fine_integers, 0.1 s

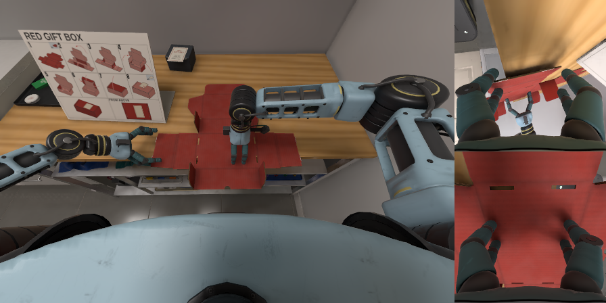R 391 -41 855, 0 -1 -100, -100 0 0, 104, tips 19 -60 132, 19 60 131, -19 60 131, -19 -60 131. L 386 271 872, 36 -63 -68, 93 19 32, 96, tips 19 56 131, 19 -56 131, -19 -55 131, -19 56 131. Base. Head 0 63. Camera 112 2 1358, 46 0 -89, -1 -100 0
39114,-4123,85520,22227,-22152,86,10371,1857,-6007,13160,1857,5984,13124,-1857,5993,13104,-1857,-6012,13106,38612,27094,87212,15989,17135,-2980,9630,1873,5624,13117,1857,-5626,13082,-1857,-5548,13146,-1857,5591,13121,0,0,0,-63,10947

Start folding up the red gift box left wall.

39176,-4135,84507,22264,-22153,-17,8901,1778,-5778,13259,1857,4943,13385,-1857,5283,13295,-1857,-5256,13298,39113,25085,92440,16268,17812,-4238,9591,1873,5569,13110,1857,-5589,13102,-1857,-5638,13133,-1857,5603,13112,6,-3,-2,-54,10930
